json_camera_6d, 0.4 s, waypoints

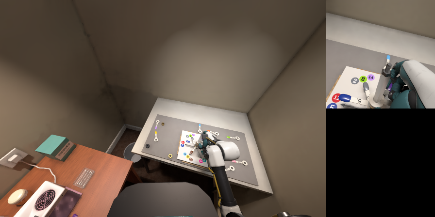R 227 207 680, -39 52 76, 40 -65 65, 21, tips 16 22 107, 17 72 108, 6 44 74, -10 41 63, -22 40 57. Base. Camera 1516, 0 -70 -71
{"arm": {"position": [0.227, 0.207, 0.680], "rotation": [-0.829, -0.558, -0.047, 0.398, -0.647, 0.650], "gripper": 0.021, "thumb": [0.016, 0.022, 0.107], "index": [0.017, 0.072, 0.108], "middle": [0.006, 0.044, 0.074], "ring": [-0.010, 0.041, 0.063], "little": [-0.022, 0.040, 0.057]}, "base": [0.000, 0.000, 0.000]}

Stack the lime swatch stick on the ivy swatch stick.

{"arm": {"position": [0.303, 0.189, 0.665], "rotation": [-0.843, -0.538, -0.022, 0.399, -0.651, 0.645], "gripper": 0.021, "thumb": [0.016, 0.021, 0.106], "index": [0.016, 0.072, 0.107], "middle": [0.006, 0.044, 0.074], "ring": [-0.010, 0.041, 0.065], "little": [-0.021, 0.040, 0.059]}, "base": [0.000, 0.000, 0.000]}
